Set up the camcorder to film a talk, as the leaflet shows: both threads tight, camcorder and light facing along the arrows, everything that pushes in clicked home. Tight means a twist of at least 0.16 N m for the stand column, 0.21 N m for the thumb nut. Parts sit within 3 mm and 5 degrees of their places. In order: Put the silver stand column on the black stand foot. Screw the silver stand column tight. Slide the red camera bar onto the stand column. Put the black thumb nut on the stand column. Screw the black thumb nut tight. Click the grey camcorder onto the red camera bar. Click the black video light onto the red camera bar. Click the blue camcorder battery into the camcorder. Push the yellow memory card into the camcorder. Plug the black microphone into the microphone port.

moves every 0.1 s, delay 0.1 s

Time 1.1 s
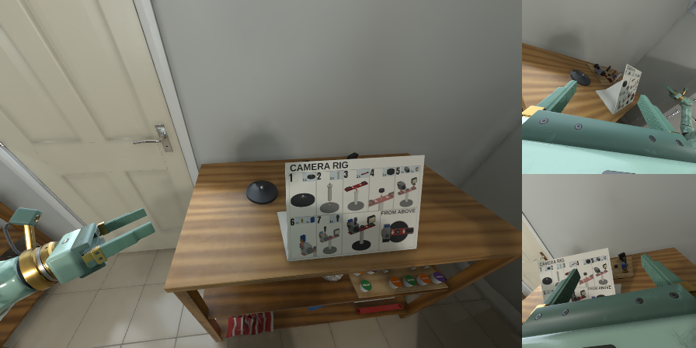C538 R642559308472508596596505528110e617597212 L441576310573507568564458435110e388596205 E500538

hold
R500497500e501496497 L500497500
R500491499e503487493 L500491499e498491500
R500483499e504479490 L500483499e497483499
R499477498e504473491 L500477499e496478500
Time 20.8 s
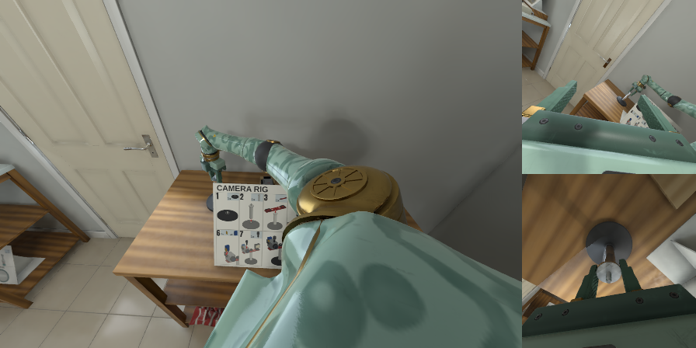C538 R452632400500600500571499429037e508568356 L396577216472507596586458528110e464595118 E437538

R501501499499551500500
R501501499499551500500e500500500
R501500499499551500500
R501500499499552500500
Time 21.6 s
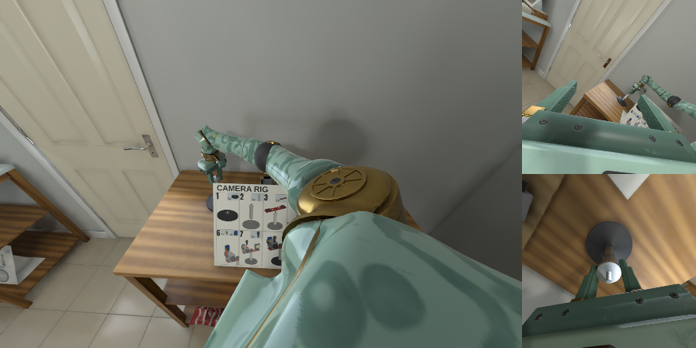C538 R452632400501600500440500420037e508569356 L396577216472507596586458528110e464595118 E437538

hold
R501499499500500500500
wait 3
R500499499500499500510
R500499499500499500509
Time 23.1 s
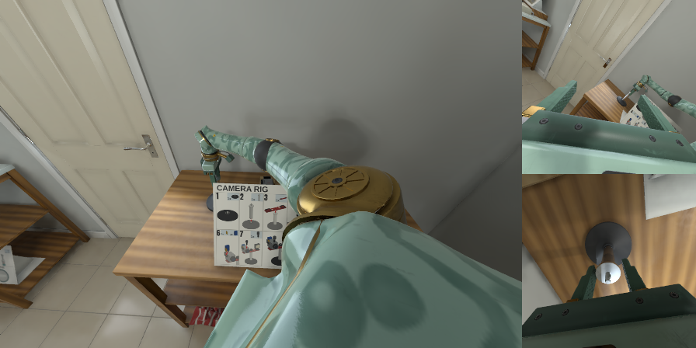C538 R452632400501600499505499400046e508567356 L396577216472507596586458528110e464595118 E437538

R500499500500448500500
R500499500500448500500
R500500500500447501500
R501500500500447501500
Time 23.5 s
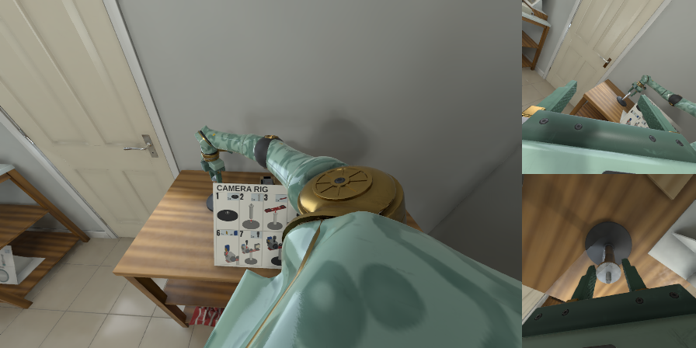C538 R452632400501600499576499435046e508565357 L396577216472507596586458528110e464595118 E437538

R501500500500447500500
R500499500500447500500
R500499499500448500500
R500500500501447500500
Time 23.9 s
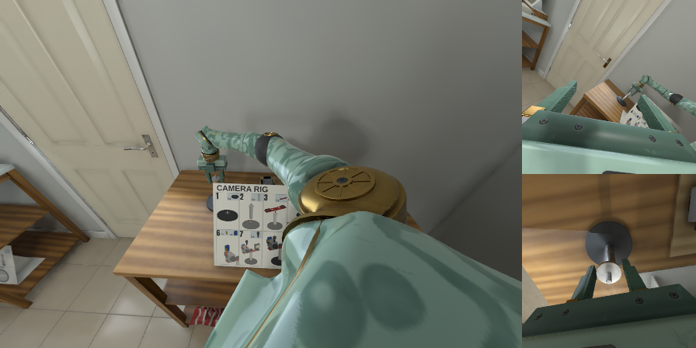C538 R452632400501600499599499511046e508563358 L396577216472507596586458528110e464595118 E437538

R500499500500447501500
R500499500500447500500
R501500500500447500500
R500500500500447500500
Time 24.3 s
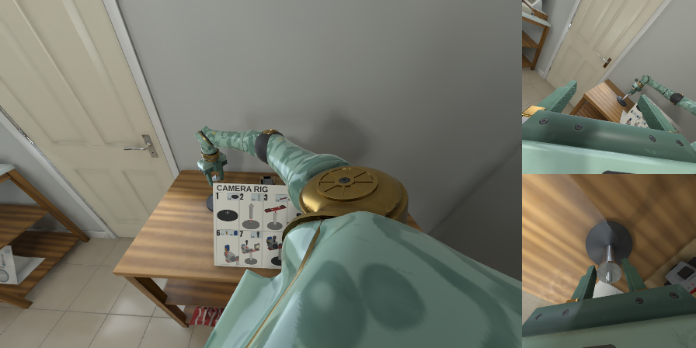C538 R452632400501600499560500580046e508562358 L396576216472507596586458528110e464595118 E437538

R500499500500448500500
R500499499500448500500
R501499499500448500500
R501500500500447500500
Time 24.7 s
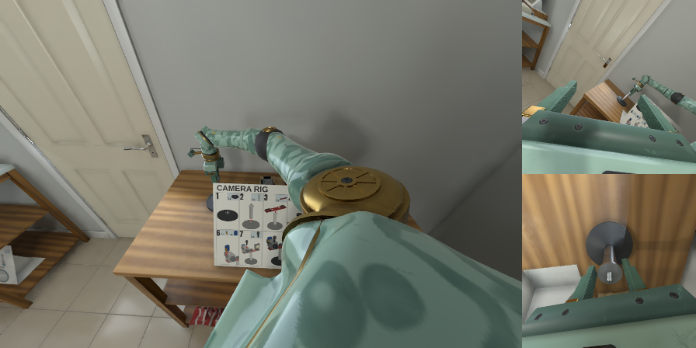C538 R452632400501600500483501599046e508560358 L396577216472507596586458528110e464595118 E437538

R500500500499456500500
R500500500499476500500
hold
hold
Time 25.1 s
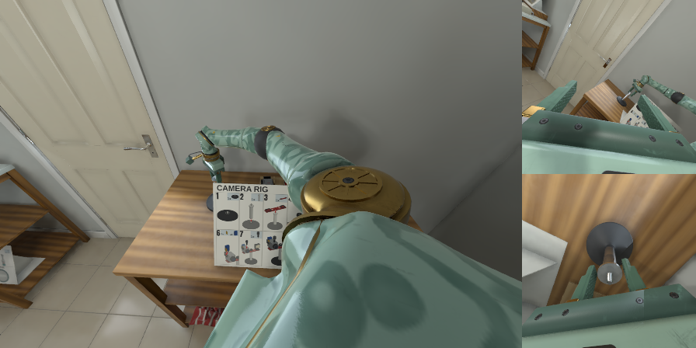C538 R452632400501600499437501577046e508559359 L396577216472507596586458528110e464595118 E437538

R500499500500501500460
R500499500500500500460
R500499500500500500460
R501499499501500500490
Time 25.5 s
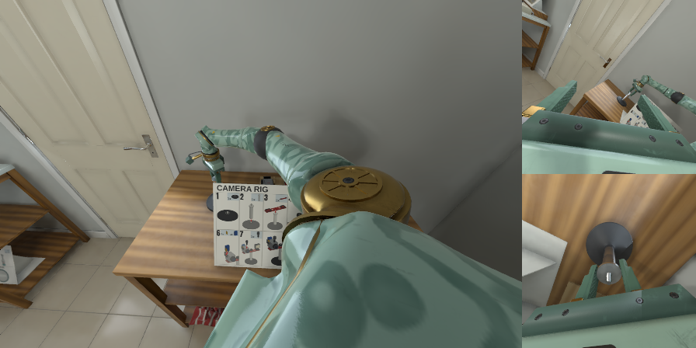C538 R452632400501600499437502578037e508559358 L396577216472507596586458528110e464595118 E437538

R501499499501500501490
R501500499500500501490
hold
hold
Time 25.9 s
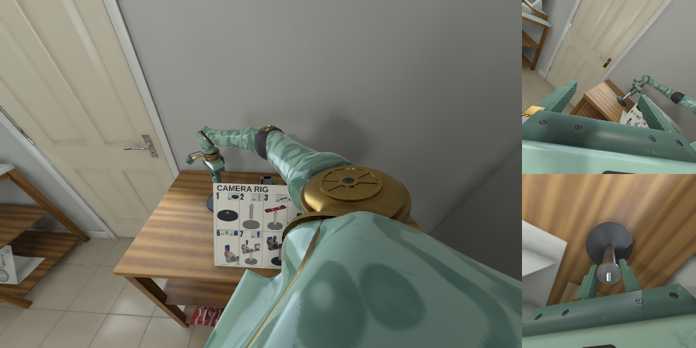C538 R452632400501600499437501578037e508559358 L396577216472507596586458528110e464595118 E437538

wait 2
R501499499501523500500
R501500499500546500500
R501500499500553500500
R501500499500552500500e502507499
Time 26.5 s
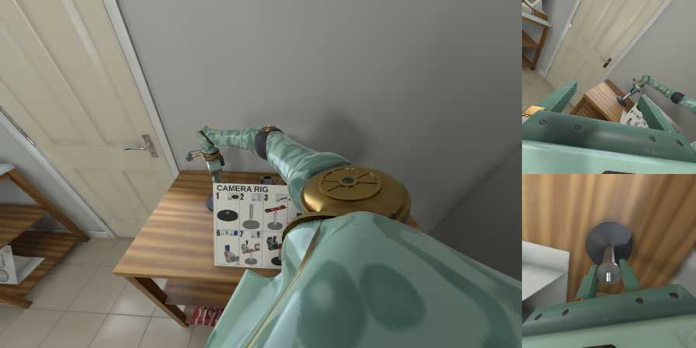C538 R452632400501600499467501594037e508560358 L396577216472507596586458528110e464595118 E437538

R501500499500554500500
R501499499500554500500
R501499499500554500500
R501499499500553500500
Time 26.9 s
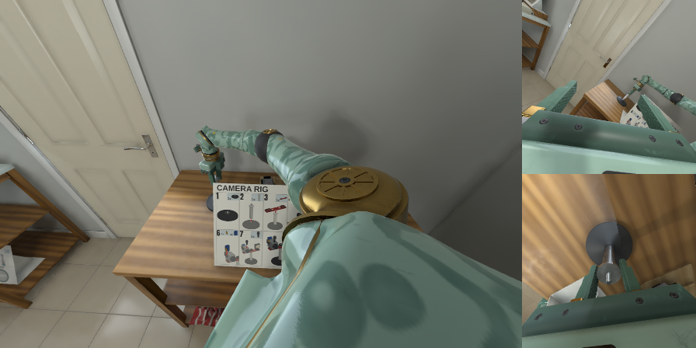C538 R452632400500600499545501589037e508562358 L396576216472507596586458528110e464595118 E437538

R501499498500553500500
R501499498500554500500
R501499498500553500500
R501499498500554500500
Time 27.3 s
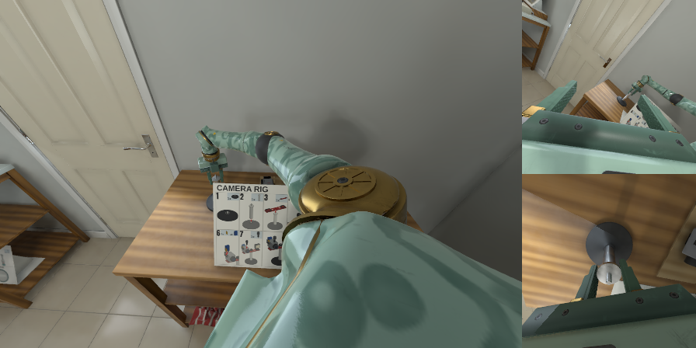C538 R452632400500600499596500529037e509563358 L396576216472507596586458528110e464595118 E437538

R501499498500554500500
R501499498499553500500
R500499498499553500500
R500499498499553500500
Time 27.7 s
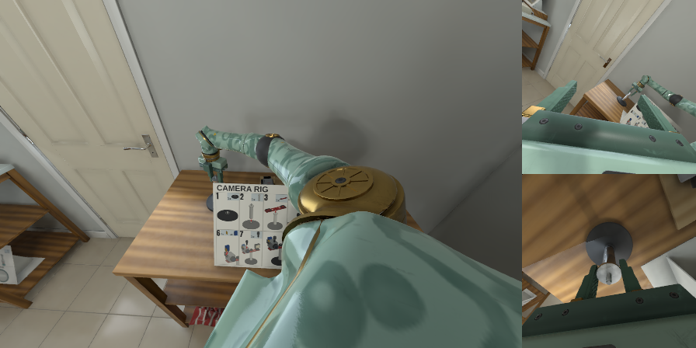C538 R452632400500600500586500450037e509565357 L396576216472507596586458528110e464595118 E437538

R500499498499554500500
R500499498499551500500
R500499498499538500500
R500499498499525500500
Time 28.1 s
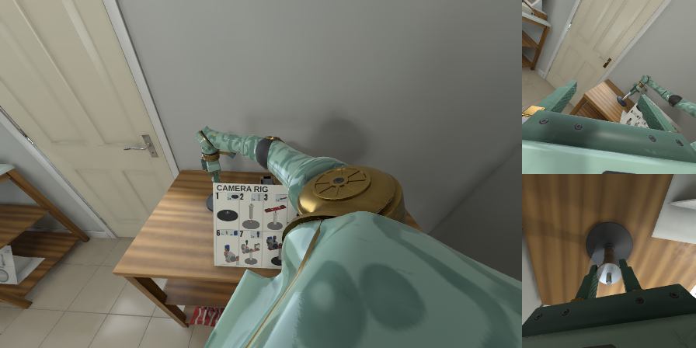C538 R452632400500600500524500403037e509566357 L396576216472507596586458528110e464595118 E437538

R500499499499519500500
R500499499499517500500
R500499499499517500500
R500499499499520500500
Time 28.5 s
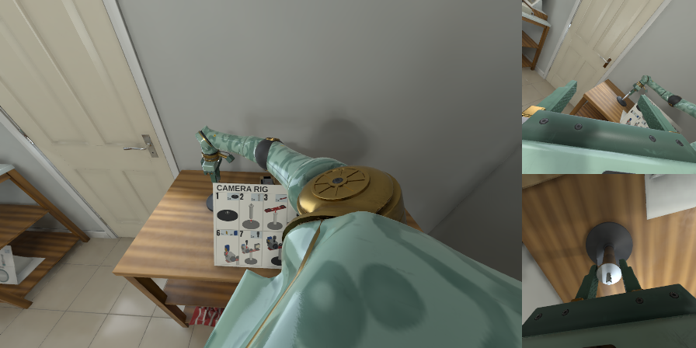C538 R452633400501600500494500400037e508567357 L396576216472507596586458528110e464595118 E437538

R500499499499532500500
R500499499499542500500e499507496
R500499499500530500500
hold
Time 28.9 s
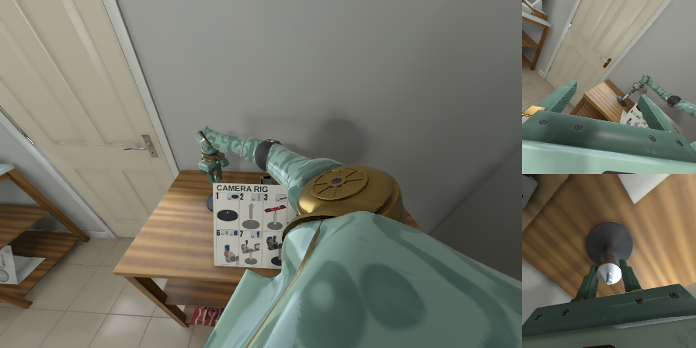C538 R452633400501600500454500411037e508569356 L396576216472507596586458528110e464595118 E437538

R500499499500501501500
hold
hold
R500499499499500500510
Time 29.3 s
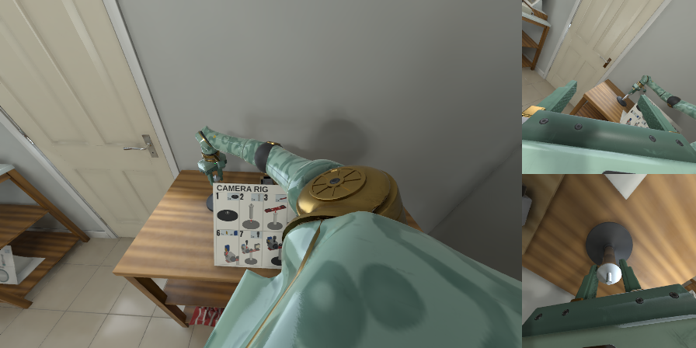C538 R452633400501600500439500421037e508569356 L396576216472507596586458528110e464595118 E437538

R500499499499500500509
hold
hold
R501500500500496500500
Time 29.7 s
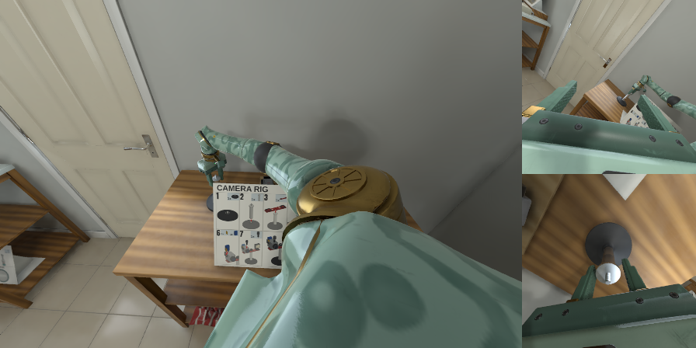C538 R452632400501600499439500421046e507569356 L396576216472507596586458528110e464595118 E437538

R501500500500477500500
R500500500500458501500
R500499500500449501500
R500499500500447500500
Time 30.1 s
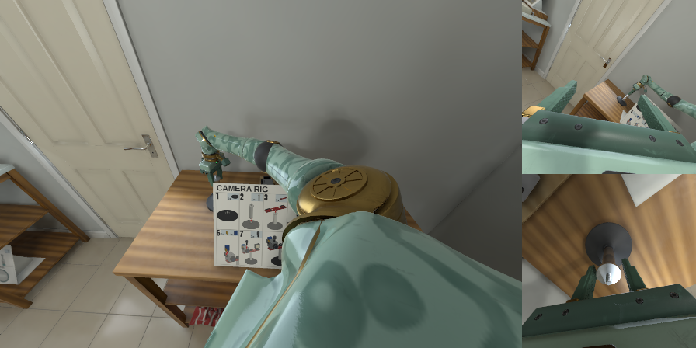C538 R452633400500600499469499405046e508568356 L396576216472507596586458528110e464595118 E437538

R500499500501448500500
R500500500501448500500
R500499500500447500500
R501499500500448500500
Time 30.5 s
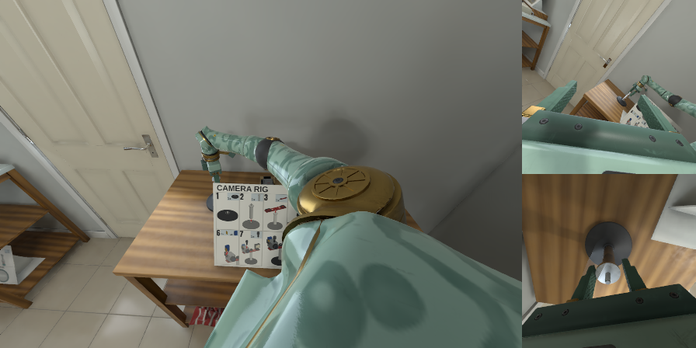C538 R452633400501600500548499412046e508566357 L396576216472507596586458528110e464595118 E437538

R501500500500448500500
R500500500500447500500
R500499500500447500500
R500499500500448500500
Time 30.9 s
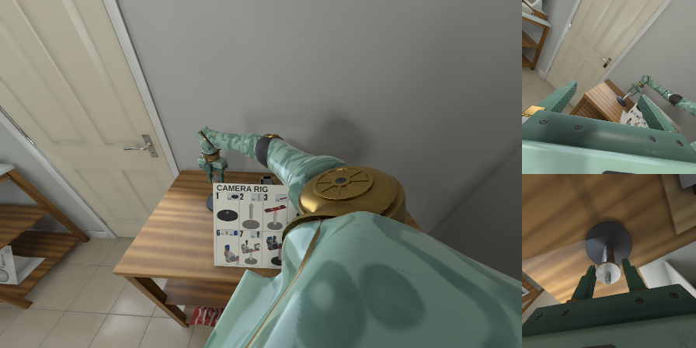C538 R452633400501600499597499475046e508564357 L396576216472507596586458528110e464595118 E437538

R500500500500448500500
R500500500500448500500
R500499500500447500500
R501499500500447500500
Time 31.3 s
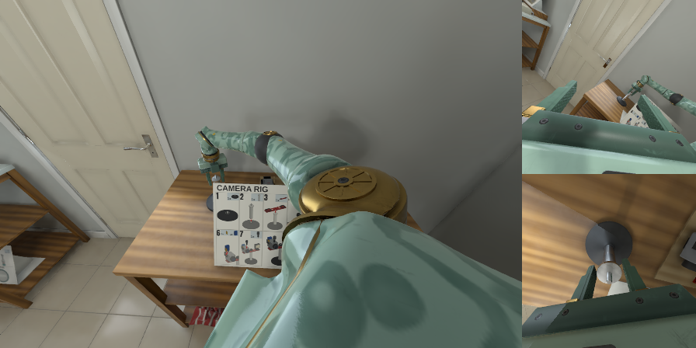C538 R452633400501600499585500553046e508562358 L396576216472507596586458528110e464595118 E437538

R501499499500447501500
R500499500500448501500
R500500500500447500500
R500500499500447500500
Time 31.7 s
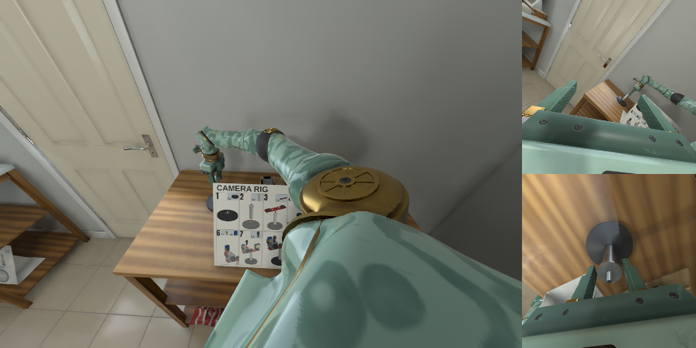C538 R452632400500600500530500595046e509561358 L396576216472507596586458528110e464595118 E437538

R500499500500448500500
R500499500500450500500
R500500500500469500500
hold
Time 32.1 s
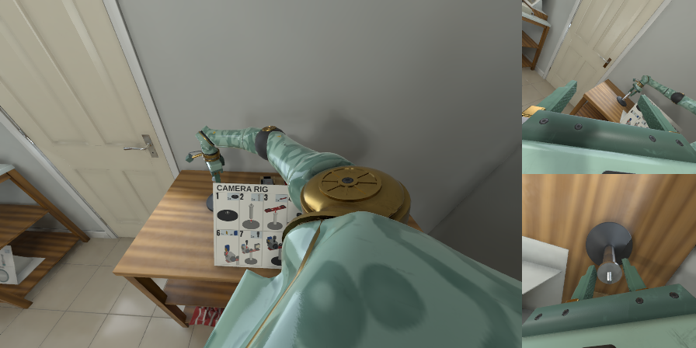C538 R452632400500600499444501583046e508559359 L396576216472507596586458528110e464595118 E437538

R500499500500499500500
R500499499500500500460
R501500499500500500460
R501500500500501500462
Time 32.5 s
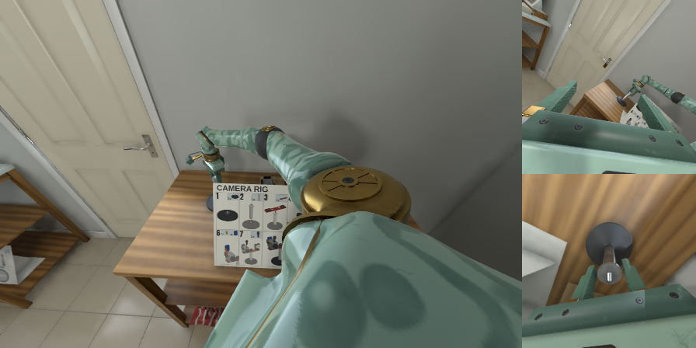C538 R452632400500600499437501577038e508559359 L396576216472507596586458528110e464595118 E437538

hold
R501500499500500500500
hold
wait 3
R501500499500523500500
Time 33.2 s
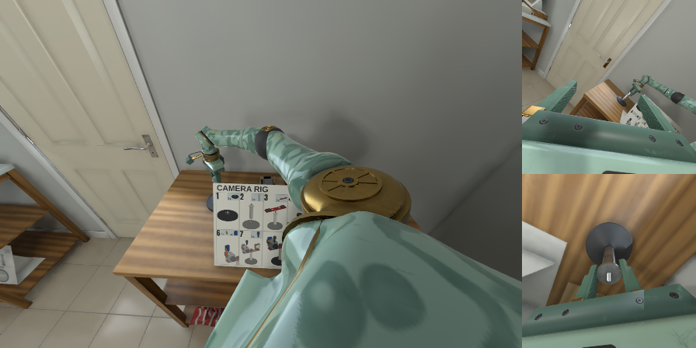C538 R452632400500600499437501578037e508559359 L396576216472507596586458528110e464595118 E437538

R501500499500545500500
R501500499500552500500
R501500499500554500500
R501500499500553500500
